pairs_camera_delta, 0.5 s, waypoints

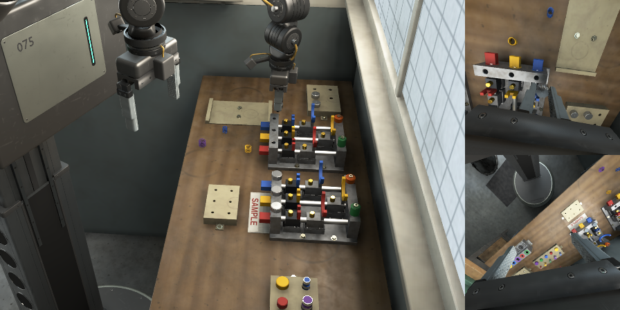R -144 -87 992, 0 78 63, 53 -54 65, 110. L 130 -146 1532, 0 77 64, 17 -63 76, 25. Base. Camera 964, 0 -78 -63

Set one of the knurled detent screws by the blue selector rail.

R: position x=+0 y=+0 z=+0 rotation rx=-0.1 ry=-0.1 rz=+0.0 | L: position x=-11 y=+14 z=-7 rotation rx=-0.5 ry=-2.7 rz=-1.5 grip=-24 | base forward=+0 left=+0 turn_left=+0.0
